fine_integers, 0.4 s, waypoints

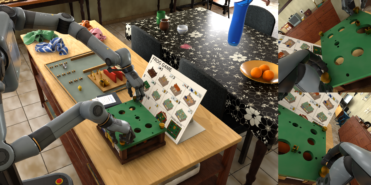R 494 -293 132, -1 -1 -100, 99 -10 -1, 31, tips 17 24 123, 26 71 125, 6 71 125, -13 42 61. L 633 -6 132, 0 1 -100, -48 88 1, 32, tips 17 -23 123, 26 -74 125, 6 -71 124, -13 -42 61. Base. Camera 326 -1125 983, 23 78 -58, 96 -29 -1
49413,-29317,13224,23343,21014,-149,3102,1699,2368,12336,2571,7102,12490,560,7136,12498,-1336,4170,6090,63327,-556,13198,-7753,30423,182,3248,1666,-2328,12350,2595,-7351,12455,560,-7101,12450,-1335,-4169,6112,0,0,0

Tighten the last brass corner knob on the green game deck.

49340,-29495,13203,16234,26875,-119,3178,1706,2328,12335,2533,7108,12494,560,7112,12493,-1321,3989,6659,63295,-873,13164,-16083,26928,30,3260,1672,-2261,12352,2582,-7110,12455,560,-7165,12477,-1335,-4069,6612,3,0,0
